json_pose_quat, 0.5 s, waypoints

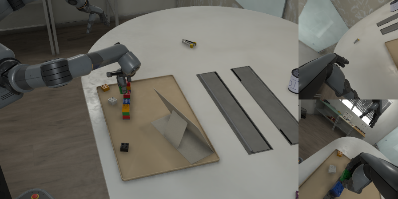R 464 -395 1170, -1 0 -100, 55 84 0, 25, tips 16 28 123, 26 70 125, 6 71 124, -14 43 56. L 601 -83 1312, 0 0 -100, -100 0 0, 96, tips 17 13 122, 29 -106 123, 6 -107 125, -18 -107 121. Camera -498 -1458 2225, 57 54 -62, 68 -73 0
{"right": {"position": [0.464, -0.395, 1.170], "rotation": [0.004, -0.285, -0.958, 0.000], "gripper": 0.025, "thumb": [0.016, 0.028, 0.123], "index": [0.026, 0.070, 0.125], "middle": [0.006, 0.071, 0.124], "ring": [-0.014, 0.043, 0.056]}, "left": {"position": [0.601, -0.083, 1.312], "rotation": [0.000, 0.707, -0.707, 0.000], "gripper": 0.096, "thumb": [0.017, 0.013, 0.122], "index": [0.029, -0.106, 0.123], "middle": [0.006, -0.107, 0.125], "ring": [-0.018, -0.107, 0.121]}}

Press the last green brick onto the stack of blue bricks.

{"right": {"position": [0.462, -0.415, 1.149], "rotation": [0.002, -0.403, -0.915, 0.000], "gripper": 0.010, "thumb": [0.021, 0.063, 0.108], "index": [0.024, 0.051, 0.119], "middle": [0.006, 0.054, 0.117], "ring": [-0.013, 0.042, 0.056]}}
